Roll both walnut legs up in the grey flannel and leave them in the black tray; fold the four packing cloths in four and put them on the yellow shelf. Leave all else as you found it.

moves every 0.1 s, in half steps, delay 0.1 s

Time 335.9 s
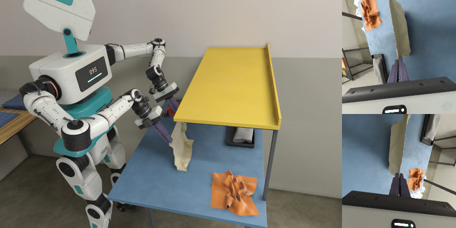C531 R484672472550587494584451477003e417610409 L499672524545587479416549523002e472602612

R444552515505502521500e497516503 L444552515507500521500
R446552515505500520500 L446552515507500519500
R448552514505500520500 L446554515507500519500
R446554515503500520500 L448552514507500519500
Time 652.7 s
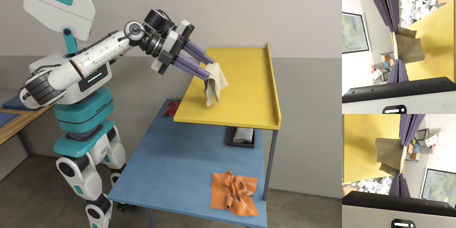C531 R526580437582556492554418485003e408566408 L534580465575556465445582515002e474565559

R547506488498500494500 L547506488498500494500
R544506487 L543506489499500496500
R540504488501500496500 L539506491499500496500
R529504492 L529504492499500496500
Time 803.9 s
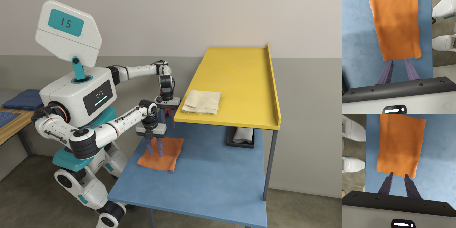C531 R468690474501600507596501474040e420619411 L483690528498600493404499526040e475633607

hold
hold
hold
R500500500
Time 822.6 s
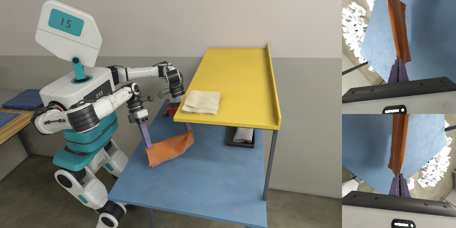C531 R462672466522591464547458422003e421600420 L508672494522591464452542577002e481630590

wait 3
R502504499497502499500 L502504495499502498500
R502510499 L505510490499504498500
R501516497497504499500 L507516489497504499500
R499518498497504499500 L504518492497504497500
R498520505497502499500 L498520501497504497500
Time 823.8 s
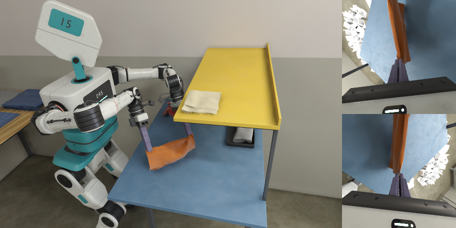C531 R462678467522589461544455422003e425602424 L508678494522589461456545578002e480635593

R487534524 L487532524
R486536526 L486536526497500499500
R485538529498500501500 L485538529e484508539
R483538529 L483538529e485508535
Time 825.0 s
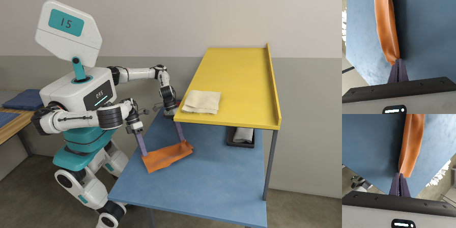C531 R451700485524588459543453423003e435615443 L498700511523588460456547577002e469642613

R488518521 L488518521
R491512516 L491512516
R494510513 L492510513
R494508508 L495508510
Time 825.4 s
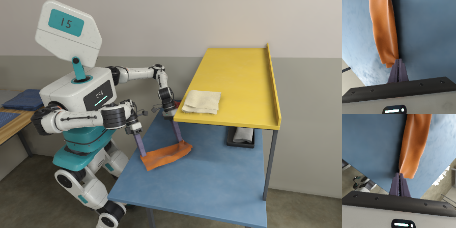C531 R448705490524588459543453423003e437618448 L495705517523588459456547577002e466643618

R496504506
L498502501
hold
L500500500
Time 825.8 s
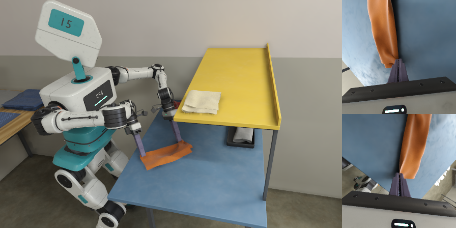C531 R448706491524588459543453423003e437619449 L495706518523589460456547577002e465643619

hold
R500500500500500500519 L502498499499500498520
hold
R500496500501500502500 L500496500
R500490500504500505500 L500488500503502503500
R500482500508500506500 L500480500508502506500
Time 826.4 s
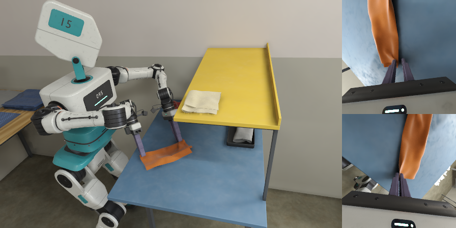C531 R448706491523588459544453423004e437619449 L495706518524588459456547577020e465643619

R498474501511500507500 L498474501511500507500
R499468503513500506522 L497470503511498507522
R499470503513496506500 L498470505512496509500
R501474502511492507500 L499474503512494509500
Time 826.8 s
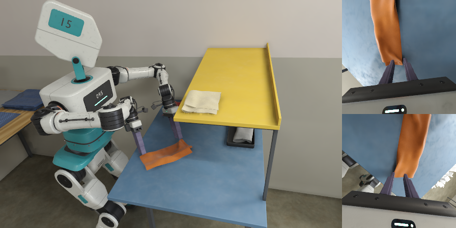C531 R447700492519592466546461420043e436616443 L494700518520592465455540580043e468640616

R507476495511486507500 L496476501510486509500
R515480488511478507500 L494478500508480510500
R522482479511474507500 L490480497506476511500
R529482475511474507500 L490482497506476511500
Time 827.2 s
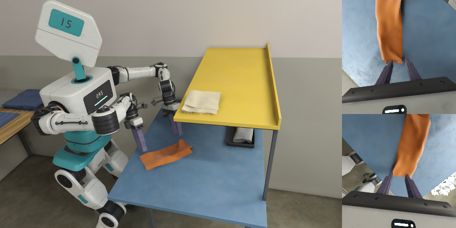C531 R449695491517596476556471423044e432614433 L493695519516595474444531577044e472638610

R532482472510476505500 L488484496507476513500
R536484468510476505500 L485484495507476513500
R538486470510474505500 L483486493504476511500e512484475
R537488472510474505500 L483488493504476511500e511486477
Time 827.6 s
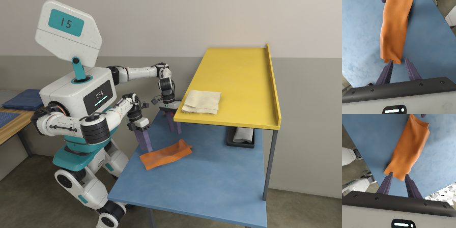C531 R456691485516598488571479433044e426614421 L491691518511597481429522567044e475637605

R534492475510474505500 L485492495506476511500
R532496482511474507503 L485496493506478511503
R530498488506474506500 L485498493503476509500
R527498493501474504500e499500498 L485500493500474506500
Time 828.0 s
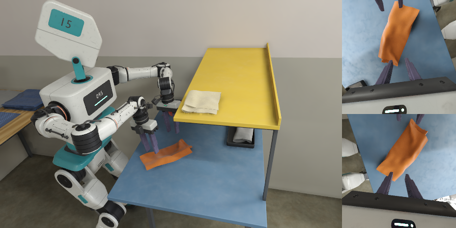C531 R463689479513599499584488447044e421617413 L487689516507599486416513553044e477635600

R523500494501472502500e501496502 L487500492499472503500
R523500494499472503503e504500505 L487500492499472503500
R523500494499472503500 L487500492497472503500
R522500497499472503500 L488500491497472503500
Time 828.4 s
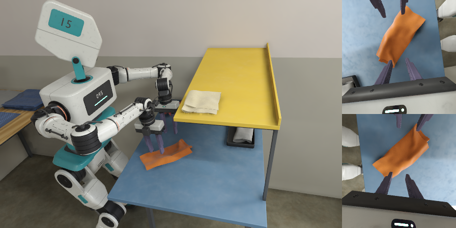C531 R469689478510599502594491466047e421617414 L484689515506599487407510535047e478635598

R522502497498472501500 L487502492499474503500
R522502497498472501500 L486502490499474504500
R522502497499472503500 L486502490498472505500
R520502497499472503500 L486502490497472503500
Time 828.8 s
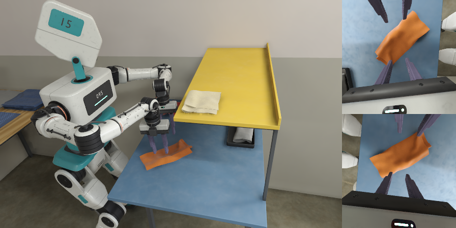C531 R473689477508600503598493484047e423618415 L482689513507599487402509517047e479636596

R519502500499472503500 L485502493499472503500
R519504500499472503500 L484504491499472503500
R519504500499474503500 L484504491497472503500
R518504502499474503500 L484504491497474503500
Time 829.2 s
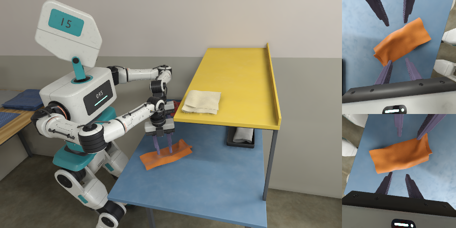C531 R478690477504600504600495508047e425620418 L478690511507599487400506492047e479637593

R518506502501472502500 L486506490499474503500
R518508504501472502500 L483508489499472503500
R517508505499472503500e511500519 L483508489499472503500
R515508507498472501500 L484508491497472503500
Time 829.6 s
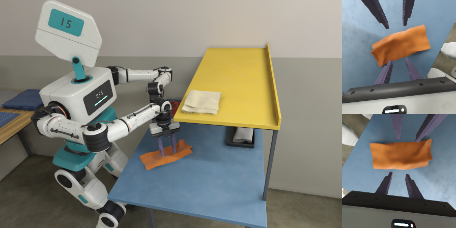C531 R482691477501600504596498529047e428622422 L475691508508599487404504472047e480638591

R513508508498474501500 L484508491497474503500
R512508509499478503500 L486508490499478503500
R509506507499484503500 L489506493499484503500
R506504506500490500500 L492504496499490503500
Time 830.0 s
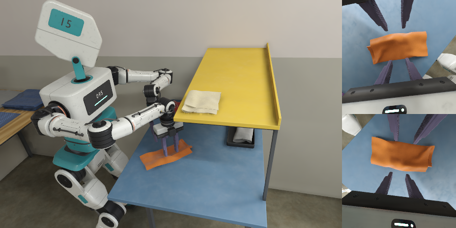C531 R485693479499600503588500547047e430622426 L471693506509599487411502454047e480640588

L496502499500494500500
R500500500500498500500
R500500500
hold
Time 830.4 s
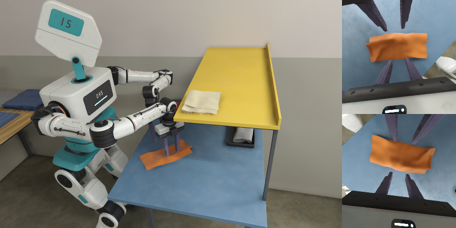C531 R486694480498600503586500551047e431623428 L470693506509599487414501449047e480641587

R500500500500502500491 L500500500500502500491
R497498499499506498500 L503500503500506500500
R494498496501510497500 L505498507500512500500
R490496495502516499500 L506496511502516499500
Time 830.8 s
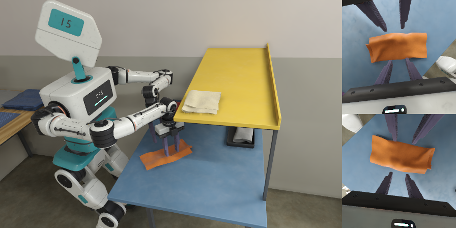C531 R486693480498600503587500550038e431623428 L470693506509599487413501451047e480641587

R485494495500522500500 L509494514502520499500
R483494495499526498500 L510494518502524499500
R484494497501528497500 L510494518502528499500
R484496497502528499500e490490484 L512496517504528499500
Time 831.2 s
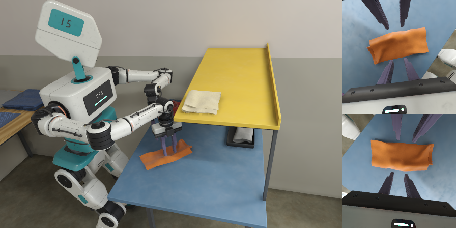C531 R483692478500600503593499536038e429622424 L472692509507599487407502464038e479640591

R484496497500526500500 L514496516504528499500
R481498500500526500500 L514496516502526499500
R481496500501528497500 L513496514502526499500e497488516
R481496500501528497500 L513498512502528499500
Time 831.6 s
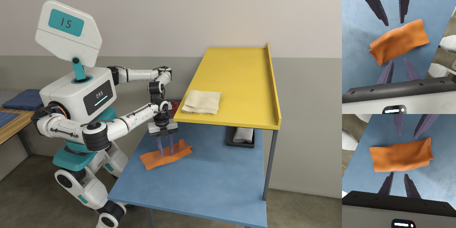C531 R479692478502600504599497516038e427620421 L475691513505599487401503485038e478639595

R481498500502528499500 L514500510501528497500
R482500502502528499500 L514500510503526497500
R480500505500526500500 L514500510504526499500
R480500505500526500500 L514498510502528499500
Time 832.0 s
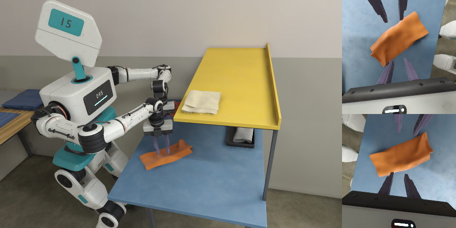C531 R475691478504600504600496497038e425620417 L478691515504599488400504503038e478637597

R480500505501528497500 L513498508502528499500
R478500503501528497500 L515500505502526499500
R478500503500526500496 L514500504503526497496
R479500505500526500500 L514500504501528497500
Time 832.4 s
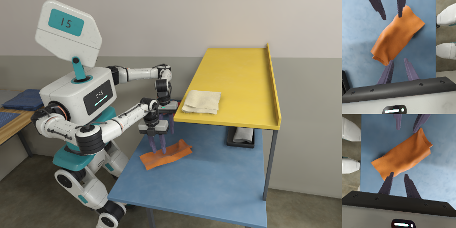C531 R470691479507600503596494474038e423619415 L481691517502599489404504526038e478636598

R477500508500528500500e497490497 L513502502501528497500
R477502508500528500500e497486499 L515502501501526497500
R477504508500528500500e501492504 L515502499499528498500
R476504510500528500500 L517504500499528498500
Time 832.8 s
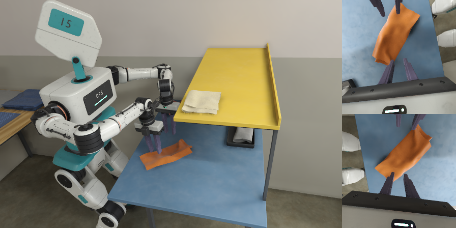C531 R466691481508600502589494454034e423617415 L484691517501600490411506546034e478636598

R475506513499526498500 L517506500501526497500
R476508515497526499500 L517508500501526497500
R476508515498528501500 L518508498499528498500
R474508517500528500500 L518508498499528498500
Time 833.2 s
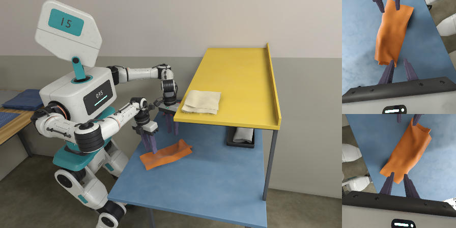C531 R460693483509600499577492437034e423617416 L488692517500600490423507563034e478636598

R472508518500528500500 L518508498499528498500
R472510518500528500500 L520510497501526497500
R473510520500526500500 L520512497501526497500
R475510519500524500500 L518510498499524498500
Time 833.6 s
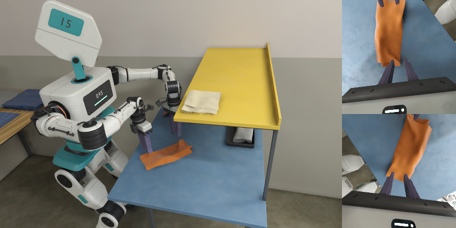C531 R455694487509600497564492423034e425617419 L491694517499599490436507577034e478637597

R478508516499522498500 L516508497499522498500
R483506512499516498500 L513506495499518498500
R488504508500510500500 L509504497499512498500
R494504506501506502500
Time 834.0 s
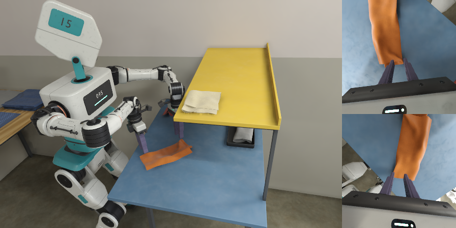C531 R450696491510599495548491413034e427617422 L495696516499600490452508587034e478638595

hold
hold
hold
R501504502 L496506499
R499508504500502500500 L492510501
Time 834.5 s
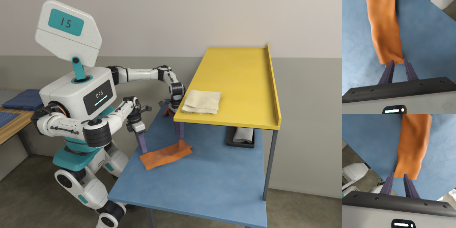C531 R449697492509599495546491412034e428618423 L496696516499599490454508588034e478638595

R498512505500504500500 L489514500500498500500
R498516507500504500500 L487516498
R498518507500504500500 L489520498500498500500e499502503
R498520505500504500500 L491520499
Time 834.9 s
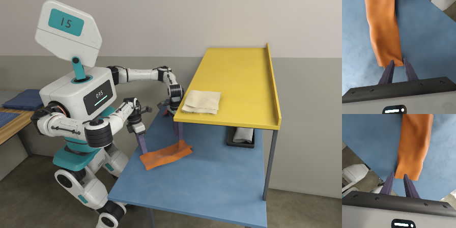C531 R449699493508599494544491411034e429619424 L494699516499599490453508588034e478639596

R499518503500504500500 L496518499500498500500
R500518500 L498518501
R500516500 L500518500
R500514500 L500514500
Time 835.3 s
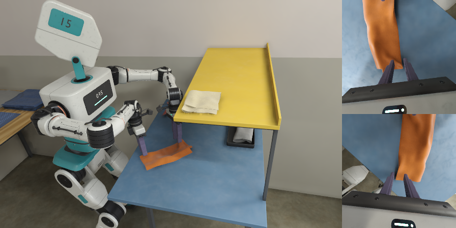C531 R449703493508599494542491410034e429622425 L493703516499600490452508587034e478640596

R500510500e501498502 L500510500
R500506500 L500506500
hold
hold
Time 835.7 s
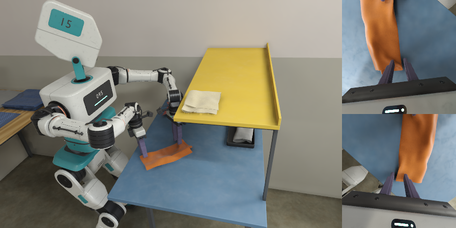C531 R449706493508599494542491410034e430622425 L492706516499600490452508587034e478641596

R500502500 L500502500
R499510498 L500510500
R499518498 L498518501
R500520500 L497522499
R501518502 L499520498
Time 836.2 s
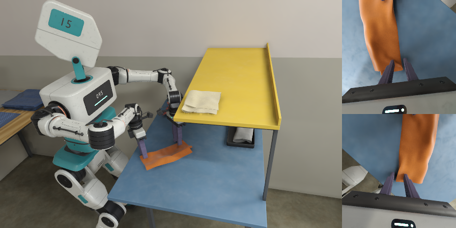C531 R448707493508599494542491410034e430623425 L493707516499600490452508587034e477642596

R500514500 L500518500
R500512500 L500516500
R500510500 L500512500
R500508500 L500510500
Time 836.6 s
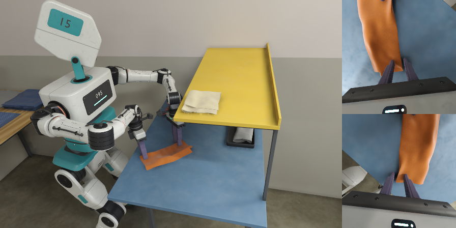C531 R448709493508600494542491410034e430624425 L492709516500600491452508588034e477643595

hold
R500506500499500498496 L500508500498500501496
hold
hold
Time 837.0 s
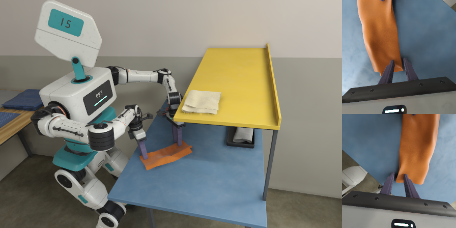C531 R448709493509599495542491410034e429624425 L492709516500600491452508588034e477643595

L500506500
hold
hold
R501506497498500501495 L501508497497500499495
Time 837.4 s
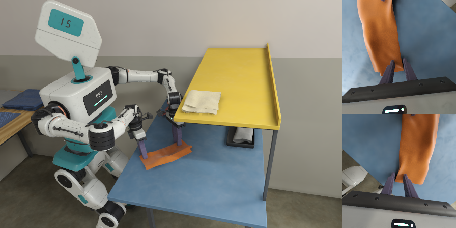C531 R448709494509599495542492410030e429624425 L492709516499600491452508588030e477643596

hold
R501508497499500498496 L502508495498500501495
R501508497499500498500
hold
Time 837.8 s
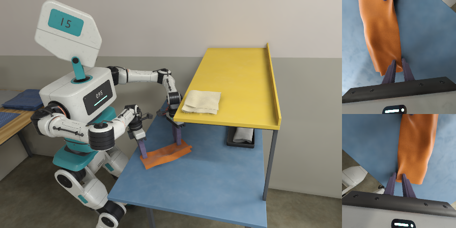C531 R448709494509599495542491410021e430624425 L492709516499600491452507587022e477643596

hold
R501510497 L502510495
hold
L502508495
hold
hold
R501508497
L502510495
hold
R501510497 L502508495
hold
hold
hold
L502510495
hold
hold
R501508497 L502508495
hold
R501510497
hold
hold
L502510495
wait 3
L502508495
hold
R501508497
hold
R501510497 L502510495
hold
L502508495
hold
hold
L502510495
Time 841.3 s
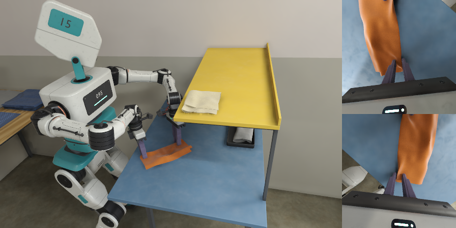C531 R448709494509599495542491410021e430624425 L492709516499600491452507587022e477643595

hold
R501508497
L502508495
R501510497
hold
hold
L502510495
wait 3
L502508495
hold
R501510497498500501495 L502510495497500499495
hold
R501508497 L502508495496500499494
hold
R503510497 L502510495
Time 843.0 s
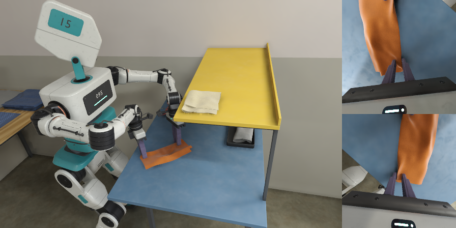C531 R448709494508599494542491410016e430624426 L492709516500600491452508587021e477643596

hold
R503510497500500500496 L502510499501500502496
hold
hold
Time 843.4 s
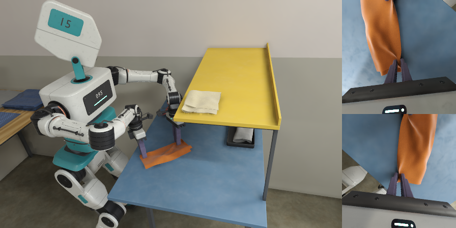C531 R448709494508599494542491410012e430624426 L492709516500600490452509587013e477643596

hold
R501508497500500500494 L502510499500500500494
R501508497500500500494 L502512499500500500494
R501510497
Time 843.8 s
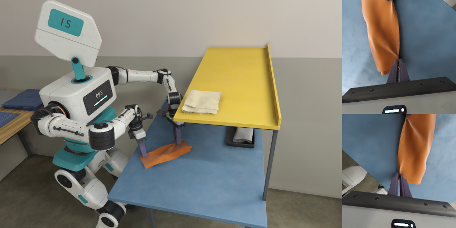C531 R448709494508599494542491410007e430624426 L492709516500600490452508587004e477643596

L500510500
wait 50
R499508498
R499506498 L500508500
R501504497 L500506500
R501500497 L500502500
R501496497500500500490 L500498500
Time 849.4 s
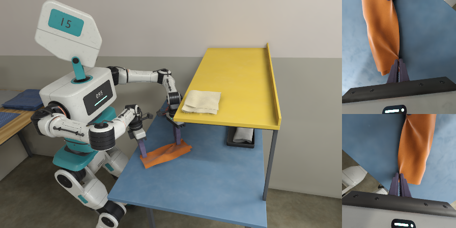C531 R448709493508599494542491410005e430624426 L492709516500600490452508587004e477643596

R499490498 L500490500
R499484498499500498500 L502482499497502499500
R501478497497498499500 L502478499496502499500
R503474497497496499500 L503476497496502499500
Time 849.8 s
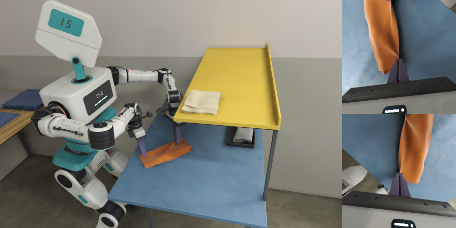C531 R448706493509599494542490410003e429623425 L492706515500599489453510588003e477642596

R504472494497496497500 L504472494497502499500
R506468492495498498500 L504466492497502499500
R506466492496498499500 L504464492495502498500
R507466491495498498500 L504466492494502496500
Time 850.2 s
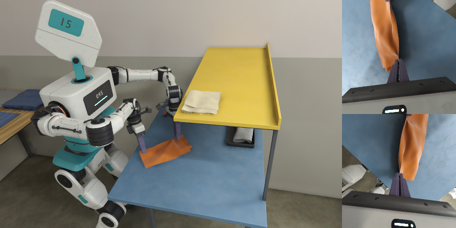C531 R449700492511599491544487411003e429619425 L493700514500599487454512588003e478640597

R508464487492498496500 L505466490492500496500
R507462485490498497500 L508462487492498496500
R511460483488498496500 L511460483492498494500
R512460479488498496500 L510458482489498493500
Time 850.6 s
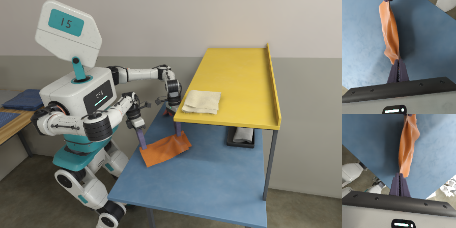C531 R451691489513598486545481413003e429614425 L495691512504598481454519587003e478637598

R513460476488498496500e494466502 L510460480489498493500
R515460476490498495500e492466501 L512460479492498494500
R514462474490500495500 L513462476492498494500
R515466471488500496500 L514466474489498493500
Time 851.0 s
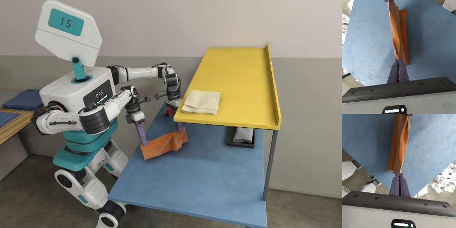C531 R454682484517596478546473415003e427607426 L497682507509596474454527585003e478635597

R519466470485498495500 L518466473486498490500
R520468467483498493500 L519468470486498490500
R522470465482500491500 L520470467483498489500
R523474462482500491500 L519474464483498489500
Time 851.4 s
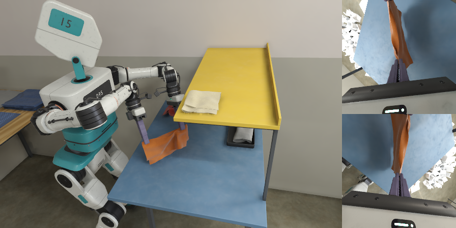C531 R458675478521593469545463419003e426601426 L500676502515593466455537581003e479633596

R522478460482498491500 L521478463484498491500
R520486461485500493500 L521486463487498492500e503498490
R521494463487500494500 L522494465488498491500
R522498465488500496500 L522498465489500493500
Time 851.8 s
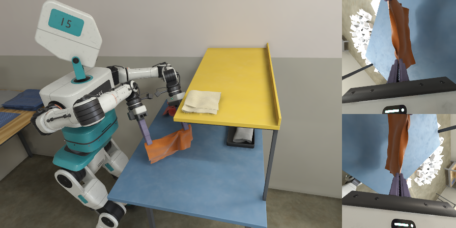C531 R463671469527586457542450425003e424598427 L505671493523587456457550575003e479633595

R522500465490500495500 L522502465491500493500
R521502463490500495500 L520502466491500493500
R521504463490502495500 L520502466492498494500
R520504467492502496500e495496493 L520504467492498494500
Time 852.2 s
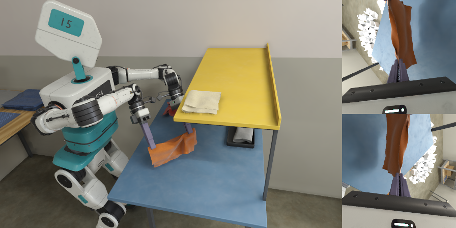C531 R468671461529582451541443429003e424598425 L510671485527582450459557572003e480635591

R517506471492500496500 L519508470494500496500
R514504478 L513506476494500496500
R507506485497500499500 L509504484
R504502492497500499500 L504502492
